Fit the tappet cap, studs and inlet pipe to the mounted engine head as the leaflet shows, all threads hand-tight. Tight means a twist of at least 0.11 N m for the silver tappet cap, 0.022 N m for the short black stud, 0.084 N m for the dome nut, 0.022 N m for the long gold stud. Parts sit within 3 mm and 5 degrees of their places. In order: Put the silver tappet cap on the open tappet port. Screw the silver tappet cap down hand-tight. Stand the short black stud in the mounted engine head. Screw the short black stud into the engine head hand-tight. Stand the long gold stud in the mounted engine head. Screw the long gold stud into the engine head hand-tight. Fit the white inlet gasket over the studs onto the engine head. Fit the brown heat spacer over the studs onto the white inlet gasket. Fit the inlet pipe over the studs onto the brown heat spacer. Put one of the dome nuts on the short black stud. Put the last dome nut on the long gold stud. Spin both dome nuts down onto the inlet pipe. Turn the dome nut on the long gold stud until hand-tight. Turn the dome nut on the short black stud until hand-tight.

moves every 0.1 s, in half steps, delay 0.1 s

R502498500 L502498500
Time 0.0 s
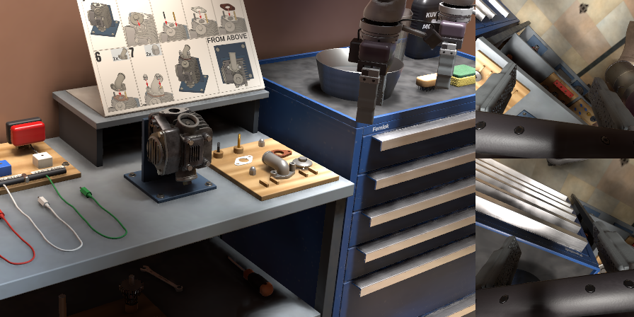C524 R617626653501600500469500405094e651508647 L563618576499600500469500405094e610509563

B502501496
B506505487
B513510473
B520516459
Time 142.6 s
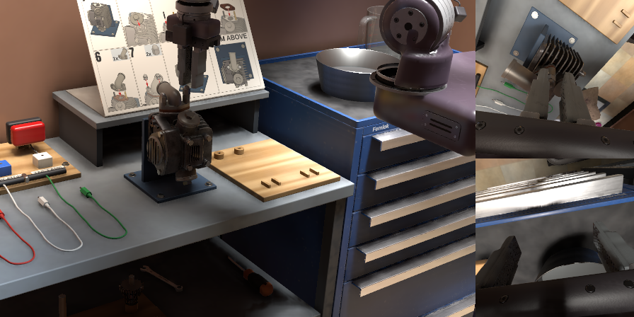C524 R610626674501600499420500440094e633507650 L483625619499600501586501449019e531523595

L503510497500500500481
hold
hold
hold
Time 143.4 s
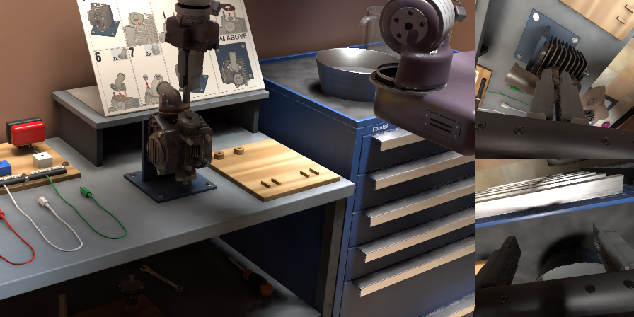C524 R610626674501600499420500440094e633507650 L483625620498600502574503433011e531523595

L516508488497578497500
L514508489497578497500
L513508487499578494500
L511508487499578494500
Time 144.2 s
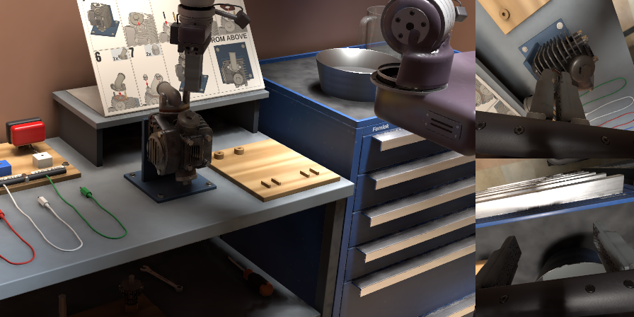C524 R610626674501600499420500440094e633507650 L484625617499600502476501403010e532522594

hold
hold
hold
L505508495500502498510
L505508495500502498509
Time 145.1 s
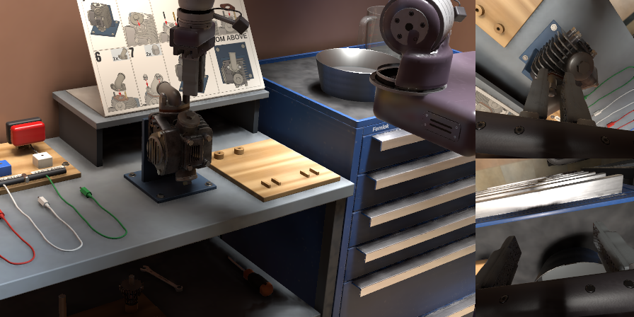C524 R610626674501600499420500440094e633507650 L484627616500600501469501405019e531523594

L504496507500414500500
L502498508500406500500
L499498506500404500500
L497498505500402500500
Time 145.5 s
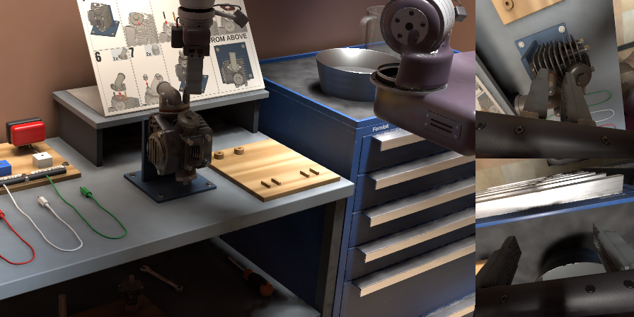C524 R610626674501600499420500440094e633507650 L485627618500600500528500404020e531523595

L496498499500424502480
L497498495500462502500
L500500492500488500500
L503500493
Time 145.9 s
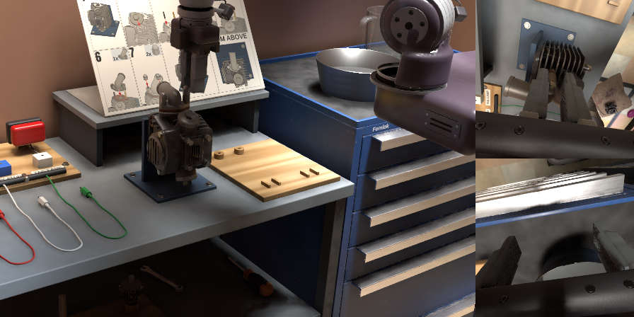C524 R610626674501600499420500440094e633507650 L484626619499600501566501425020e531523595

hold
hold
L510500492498516498500
L512500489498544498500
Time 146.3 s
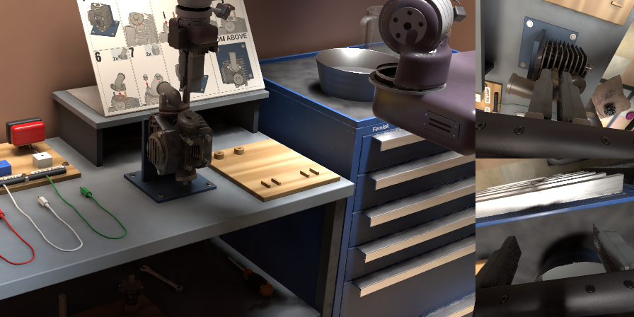C524 R610626674501600499420500440094e634507650 L483626620499600502566502425013e531523595

L511500487498566498500
L511500487498574498500
L511500487497576497500
L511500485497576497500
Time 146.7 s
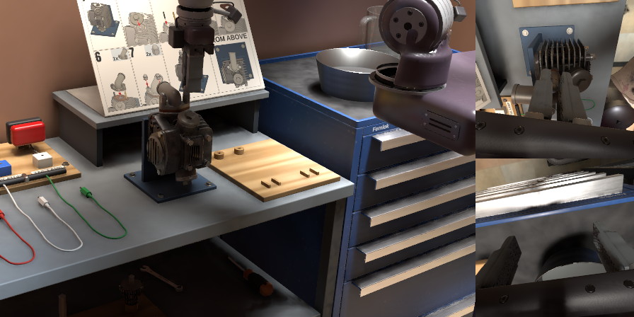C524 R610626674501600499420500440094e634507650 L483626619499600502527502404013e531522595

L509500486498574498500
L509500486498576498500
L510500488498560498500
L508500490497532497500
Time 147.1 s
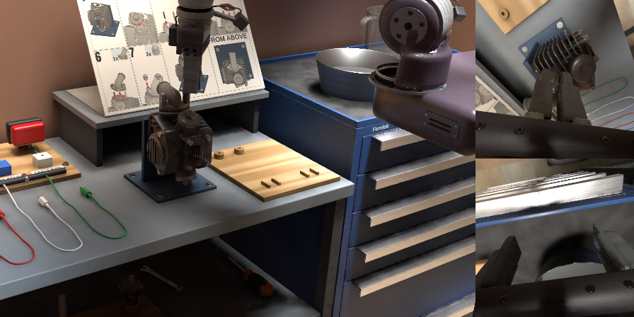C524 R610626674501600499420500440094e634507650 L484626617499600502476502403013e531522594

hold
hold
L508500492498502498510
L508500492498502498506
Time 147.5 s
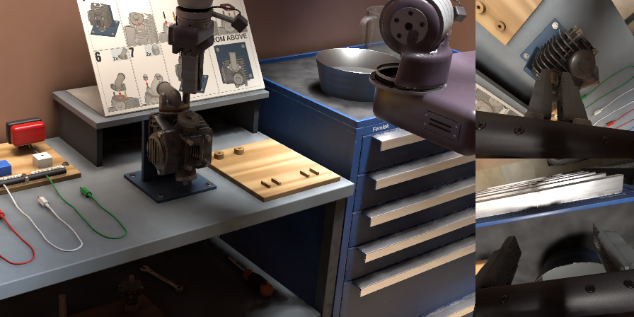C524 R610626674501600499420500440094e634507650 L484626617500600501469501405014e531522594

L505498495500502500500
L502498500
L502496500
L502484500
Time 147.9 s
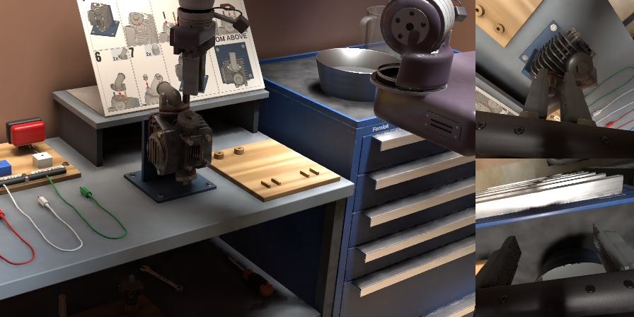C524 R610626674501600499420500440094e633507650 L485627616500600501468501405020e531522594

L500468498500498500500
L493454495500480500500
L479450490500460500500
L457468481498436500500
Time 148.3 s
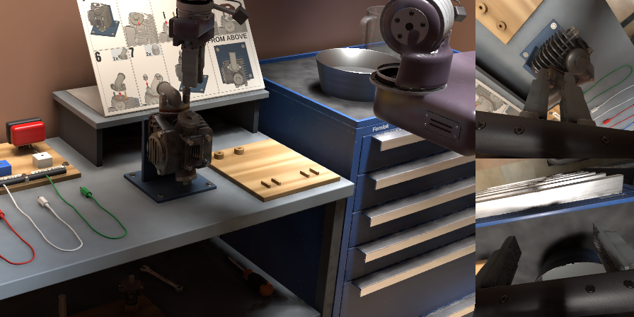C524 R610626674501600499420500440094e633507650 L483620616500600501477501403020e533519592

L439494475498422500500
L441518474500428500500
L452528478500444502500
L473536488500468502500
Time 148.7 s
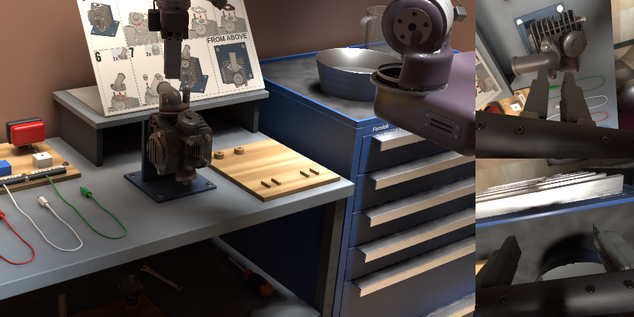C524 R610626674501600499420500440094e633507650 L471620611501600501526501404020e525525591

L492538493500486502500
L502536500
L504528499
L502516500
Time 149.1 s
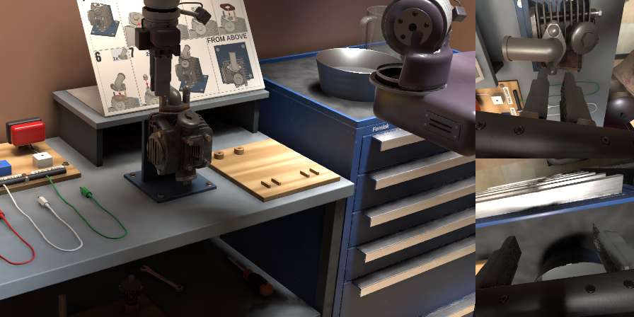C524 R610626674501600499420500440094e633507650 L469627610500600501536501407020e522529591

L504508499500502500480
hold
hold
L507508492
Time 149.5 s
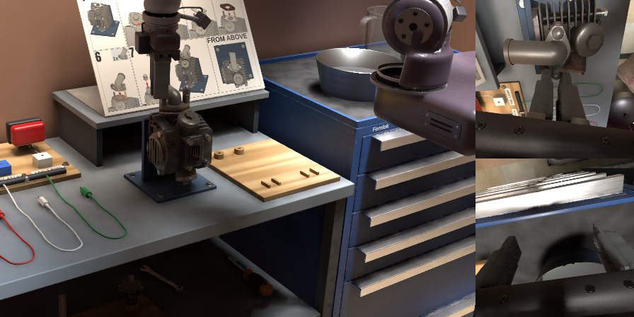C524 R610626674501600499420500440094e633507650 L468628611499600501536502407011e522529592

L507508492498504498500
L505508495498524498500
L505508497498544498500
L505508495500536498500
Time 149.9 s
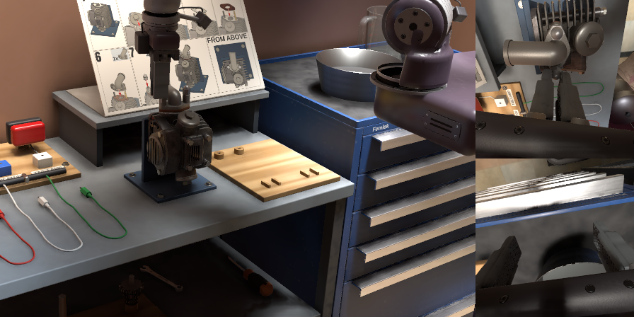C524 R610626674501600499420500440094e633507650 L468628611499600501526501403010e522529592

L507508494500516498500
hold
hold
L507508492498502498510
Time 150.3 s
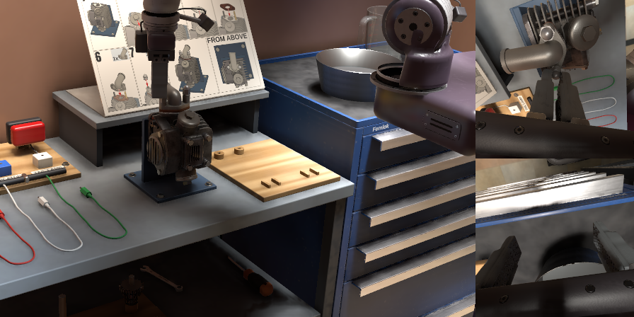C524 R610626674501600499420500440094e633507650 L468628612499600502515502401010e522529592

L507508492498502498509
hold
hold
L505500495498480500500
